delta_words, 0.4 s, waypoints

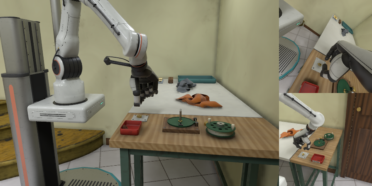R -2 247 829, 1 100 -2, 25 2 97, 7, tips 24 46 154, 25 87 157, 9 62 105, -14 58 93, -31 56 83. Base. Camera 310, 0 22 98, 100 2 0

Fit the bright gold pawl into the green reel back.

R right 1 down 6 away 4 tipaway 1 close 1t500500500i500500500m500500500r500499501l501499501 B500500500
